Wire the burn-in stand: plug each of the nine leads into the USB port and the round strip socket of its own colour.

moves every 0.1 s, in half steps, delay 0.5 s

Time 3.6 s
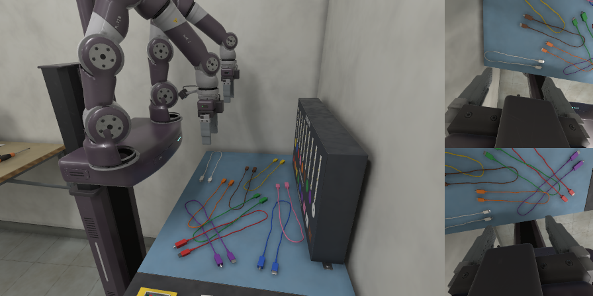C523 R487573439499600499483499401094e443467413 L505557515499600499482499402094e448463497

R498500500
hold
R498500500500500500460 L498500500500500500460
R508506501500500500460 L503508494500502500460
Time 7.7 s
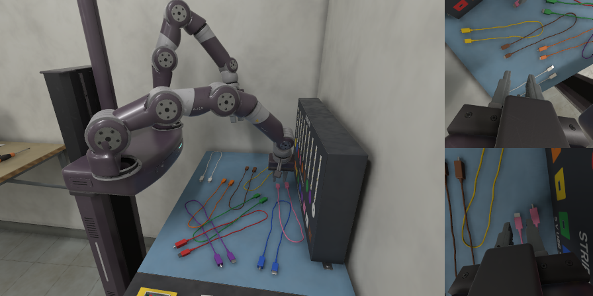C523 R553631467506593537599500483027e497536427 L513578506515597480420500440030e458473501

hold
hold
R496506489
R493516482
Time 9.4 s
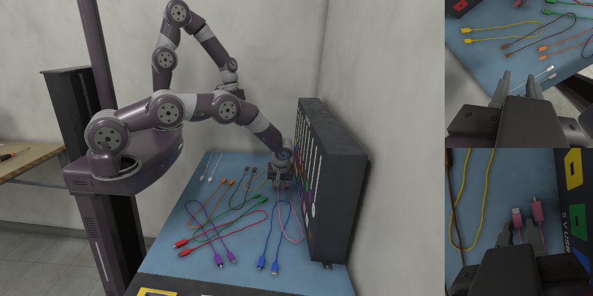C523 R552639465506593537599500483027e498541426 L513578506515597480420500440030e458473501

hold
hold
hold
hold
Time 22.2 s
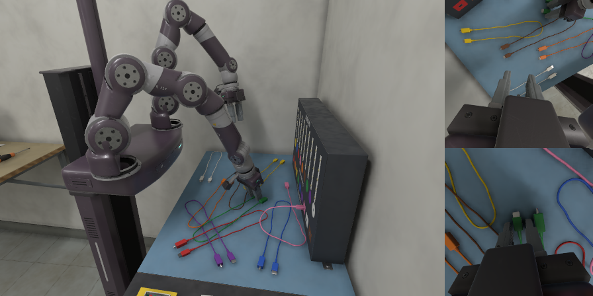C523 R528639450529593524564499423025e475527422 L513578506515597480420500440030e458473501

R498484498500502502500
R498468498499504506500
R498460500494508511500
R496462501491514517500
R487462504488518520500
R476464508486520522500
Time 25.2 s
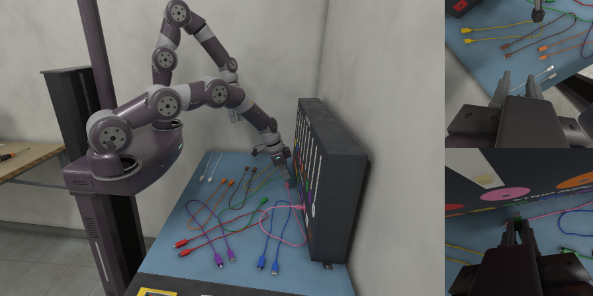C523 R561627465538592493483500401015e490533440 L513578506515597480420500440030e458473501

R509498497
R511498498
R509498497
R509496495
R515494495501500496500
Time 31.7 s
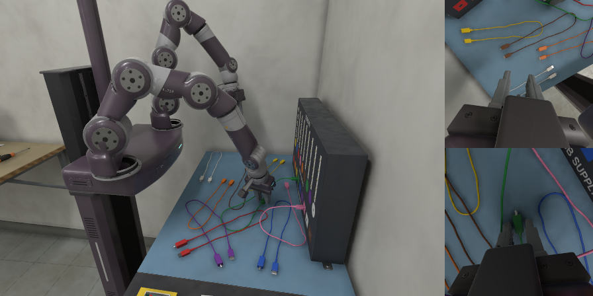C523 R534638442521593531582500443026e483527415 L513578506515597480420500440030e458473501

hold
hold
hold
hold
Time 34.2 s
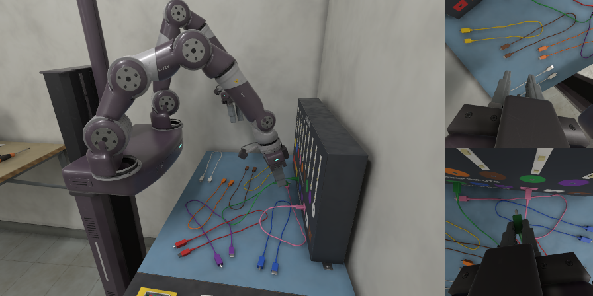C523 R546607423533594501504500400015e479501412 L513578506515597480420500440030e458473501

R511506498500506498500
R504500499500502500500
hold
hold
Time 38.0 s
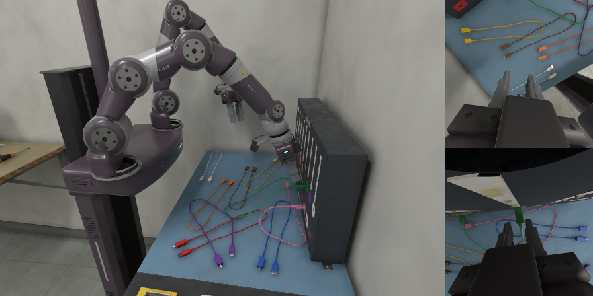C523 R554599420537593495491498400026e480501412 L513578506515597480420500440030e458473501

R504498570494462501500
R506498568494462501500
R507502566494464501500
R507508566494464501500
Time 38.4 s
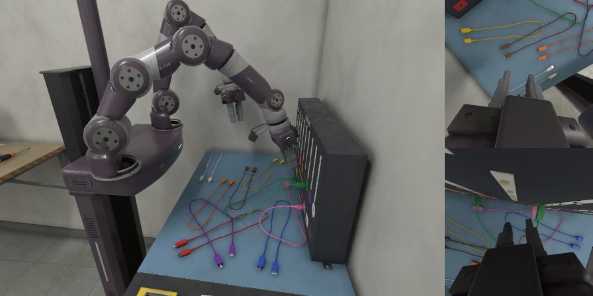C523 R554594435534594501523493403026e480501418 L513578506514597480420500440030e458473501

R505516564494462501500
R504526560494462499500
R505536554494464497500
R504548545494464497500
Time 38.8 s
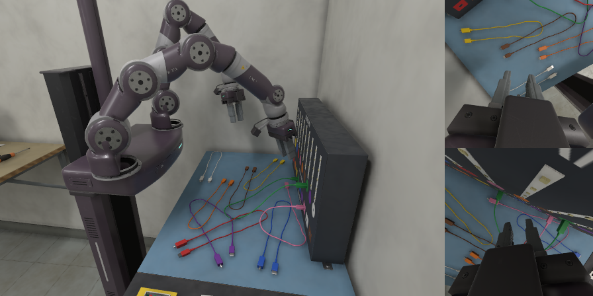C523 R556594450531595505550488414026e482506425 L513578506515597480420500440030e458473501

R502556533494464497500
R502562523492464497500
R501566514493464495500
R500566512495462495500
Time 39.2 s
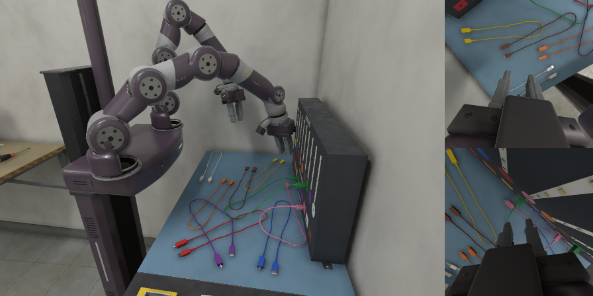C523 R558598463529596508570485430026e485512431 L513578506515597480420500440030e458473501

R498562510495466495500
R501556506495470495500
R499546504497474495500
R500536502498480498500
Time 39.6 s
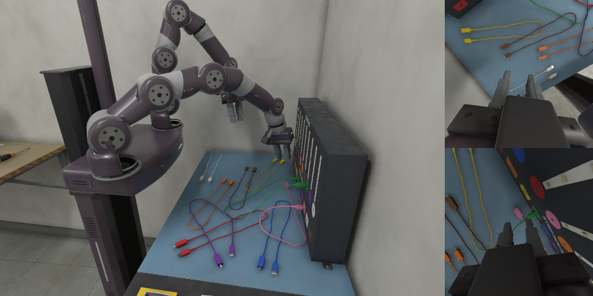C523 R559611471527596510586480453026e488523436 L513578506515597480420500440030e458473501

R500528500498486498500
R498520500500492498500
R496510499500496498500
R498502498
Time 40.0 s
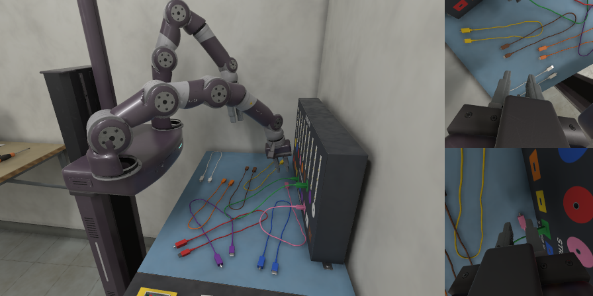C523 R559625474527595513595476478026e491533438 L513578506515597480420500440030e458473501

hold
hold
hold
R505506497500502500500
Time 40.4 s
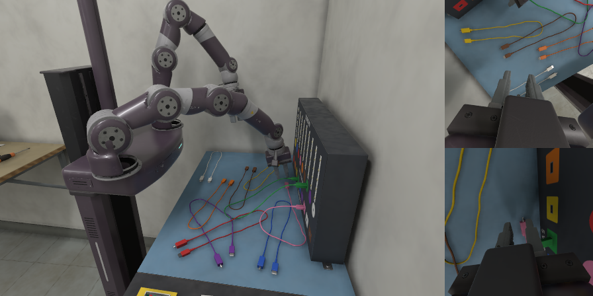C523 R559632474527595515596475490026e492539438 L513578506515597480420500440030e458473501

R511514494500504500500
R514520492
R513520494
R509516497
R504510499
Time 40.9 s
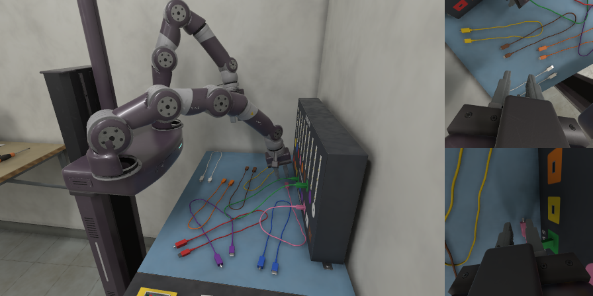C523 R559633474527595515596474491026e492539438 L513578506515597480420500440030e458473501

R500506498
R500500498
R502500498
R505502497500500500494
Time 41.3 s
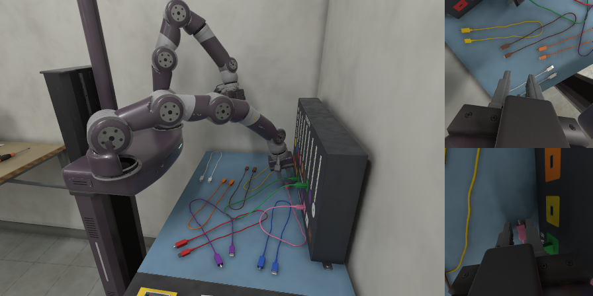C523 R562637473527595514596474489026e493546437 L513578506515597480420500440030e458473501

R505502497
R502500498
R502500498500500498480
hold
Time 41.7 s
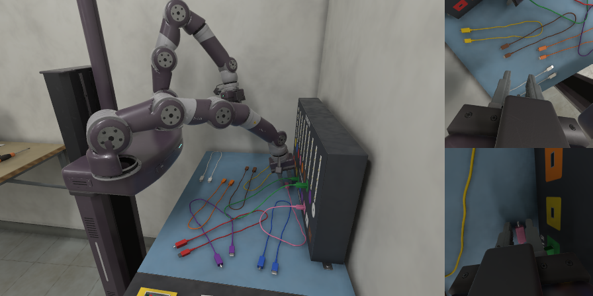C523 R563639473527595514596474489026e494549437 L513578506515597480420500440030e458473501

hold
hold
hold
hold
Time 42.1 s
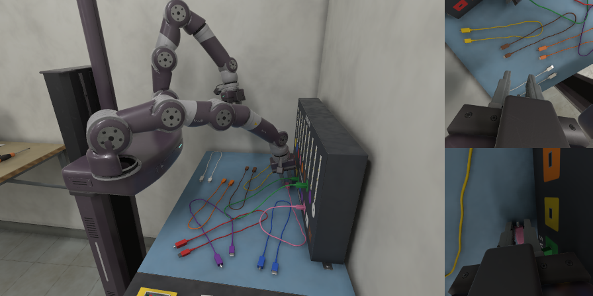C523 R564638473527595514596474489016e494550437 L513578506515597480420500440030e458473501

R489504506502502502500
R481500513501506504500
R479500525503514509500
R482500535506518513500
R483500536507520516500
R487500530506522513500
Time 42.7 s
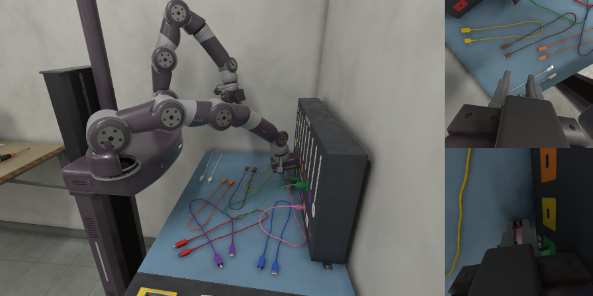C523 R564638473528595514596474489015e494550437 L513578506515597480420500440030e458473501

R488500520504518511500
R490498508
hold
R496498497
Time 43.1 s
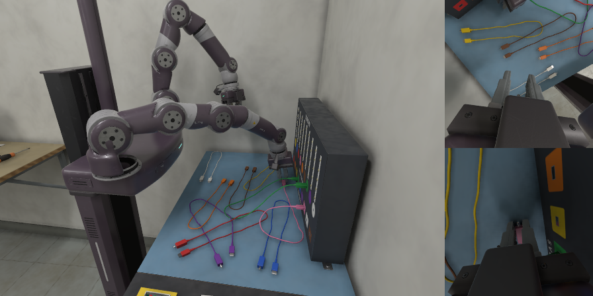C523 R561638479522597513596481478015e493553440 L513578506515597480420500440030e458473501

hold
hold
R498500498508506501500
R499502496514510500512
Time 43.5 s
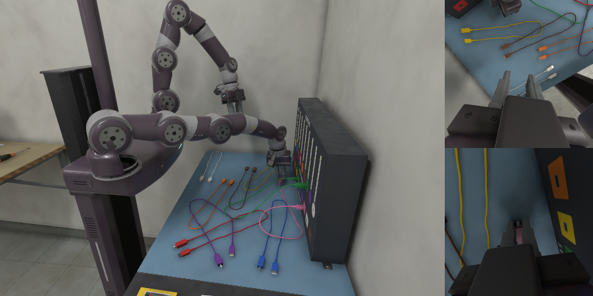C523 R559638483517598514594488468015e492563441 L513578506515597480420500440030e458473501

R498504498510508500500
R500496500504502501504
R497480495502500500500
R495468491504502499500
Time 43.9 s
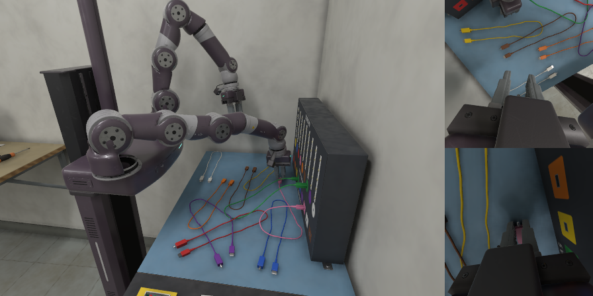C523 R559638483517597516593489465015e493561441 L513578506515597480420500440030e458473501

R492468486510506502500
R491476482518510503500
R493484482518512503500
R493488484514510502500
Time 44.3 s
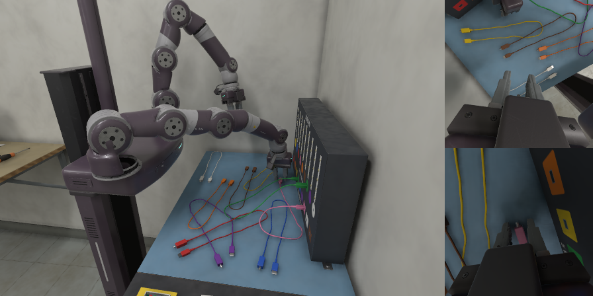C523 R559638482517597520592492462031e494555440 L513578506514597480420500440030e458473501

R494490489510506500500
R495492493506504501500
R497496495
hold
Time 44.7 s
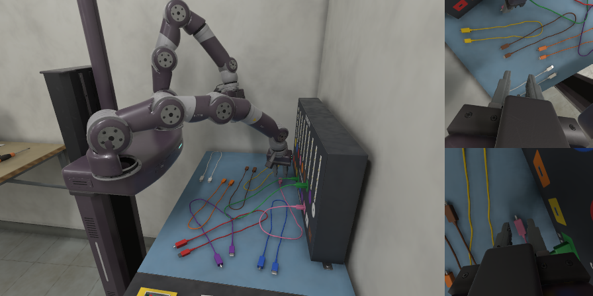C523 R558633480517594528590496456031e494545437 L513578506515597480420500440030e458473501

hold
hold
R498500498500494498496
R498502498500488498500
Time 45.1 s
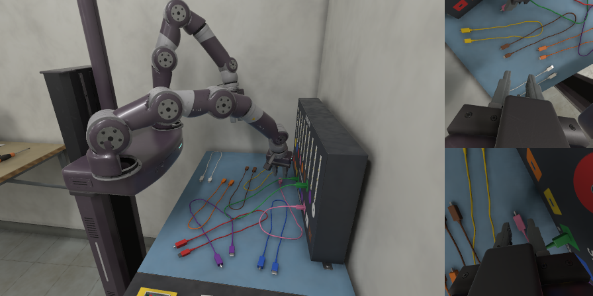C523 R557632478518593533588500452031e494540434 L513578506515597480420500440030e458473501

R496504497500486500500
R496506497500486500500
R498506498500486500500
R497506495500486500500
R498502498502486500500
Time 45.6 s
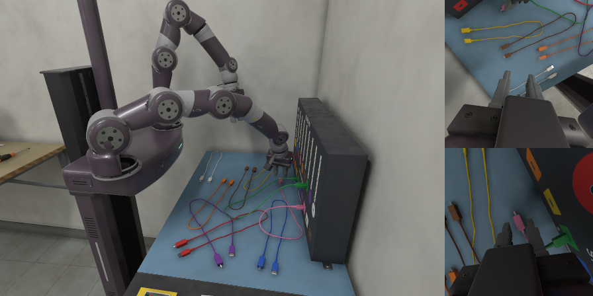C523 R558632478518593533588500453027e495540434 L513578506515597480420500440030e458473501

R498504498502486500500
R498508498500490498500
R498512498500492500500
R498514500500496500500
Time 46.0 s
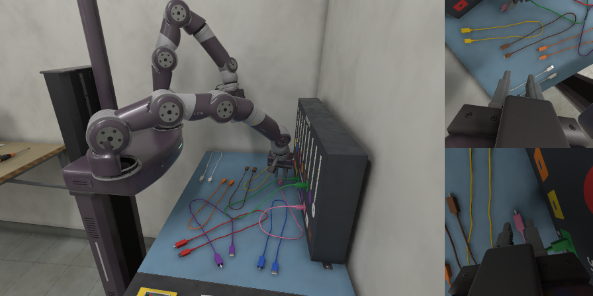C523 R558634477513593535593500464027e496544432 L513578506515597480420500440030e458473501

R498516498
R498512498
R498510498
R498504500
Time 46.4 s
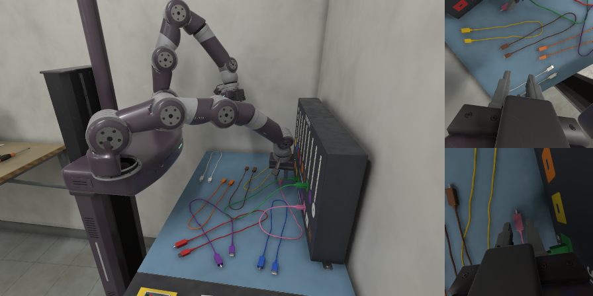C523 R558635477510593536596500472027e496547432 L513578506515597480420500440030e458473501

hold
R498500500500500500473
hold
hold
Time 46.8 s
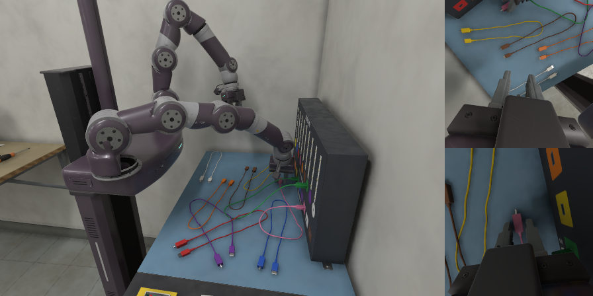C523 R558639477509593536597500474027e497551432 L513578506515597480420500440030e458473501

hold
hold
hold
R496482499
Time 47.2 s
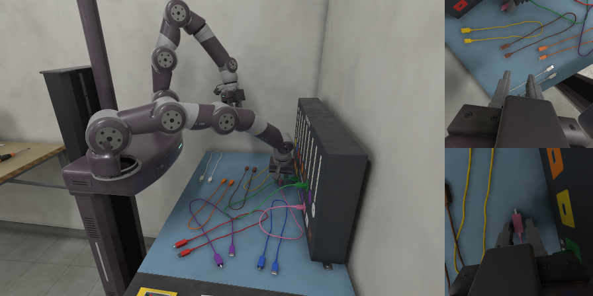C523 R558639477509593536597500474023e497552432 L513578506515597480420500440030e458473501

R496466499500504500500
R498460498500518500500
R496466497500530500500
R496464497500534500500
R495466495500536502500
R495466493500538502500
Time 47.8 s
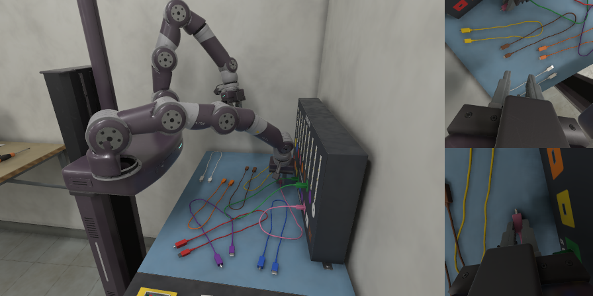C523 R558638477509593536597500474015e497550432 L513578506515597480420500440030e458473501

R495466491500536500500
R496466487498536500500
R495468485498538502500
R493468484500538502500
